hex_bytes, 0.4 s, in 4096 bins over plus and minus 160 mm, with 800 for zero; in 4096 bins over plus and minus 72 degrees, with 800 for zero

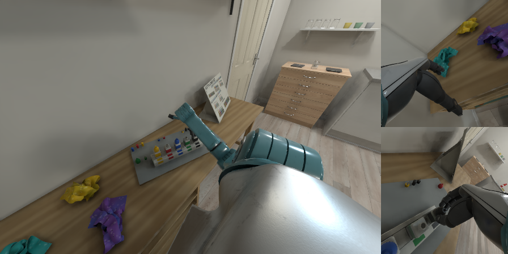R 24 481 560, 0 100 0, 58 0 82, 21, tips 15 29 124, 24 66 125, 7 66 125. L -352 456 -90, 5 100 -3, 86 -6 -50, 96, tips 15 12 123, 21 -106 124, 4 -106 125. Base. Head -60 38. Camera 1370, 0 61 79, 100 0 0

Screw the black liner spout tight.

7F78098067FE7F830CB4D8037CE80380083080280083A802800800800800800800000800800800800800800800800800800800800800800
